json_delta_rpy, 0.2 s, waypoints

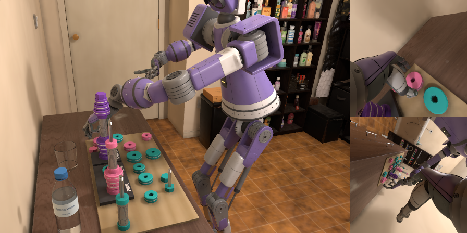R 328 -352 204, 94 30 -15, -30 95 0, 96, tips 15 -12 123, 21 106 124, 4 106 125, -13 107 122. L 587 -45 51, 0 0 -100, -95 31 0, 66, tips 15 -7 124, 24 -88 126, 6 -87 126, -10 -40 66. Base. Camera 666 1133 677, -30 -85 -42, -95 32 3

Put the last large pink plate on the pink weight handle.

{"right": {"position": {"x": 0.1, "y": 0.0, "z": -0.1}, "thumb": {"thumb_x": 0.0, "thumb_y": 0.1, "thumb_z": 0.0}, "ring": {"ring_x": 0.0, "ring_y": -0.1, "ring_z": 0.0}}, "left": {"position": {"x": 1.2, "y": -0.7, "z": -17.0}, "grip": 0.39, "thumb": {"thumb_x": 0.0, "thumb_y": -12.0, "thumb_z": 0.0}, "index": {"index_x": 0.0, "index_y": 11.0, "index_z": 0.0}, "middle": {"middle_x": 0.0, "middle_y": 12.0, "middle_z": 0.0}, "ring": {"ring_x": 0.0, "ring_y": 0.0, "ring_z": 0.1}}}
